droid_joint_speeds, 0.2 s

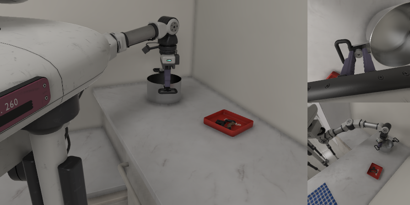R joints -17 111 98 49 69 98 -145, 892 -96 109, 0 -1 -100, 92 39 0, 19. Torso joints 443. Base. Camera -207 -430 518, 86 31 -40, 34 -94 0

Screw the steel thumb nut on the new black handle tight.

[0.01, -0.06, -0.13, -0.03, 0.13, 0.08, 2.04, 0.91, 0.000, 0.000, 0.000, 0.00]
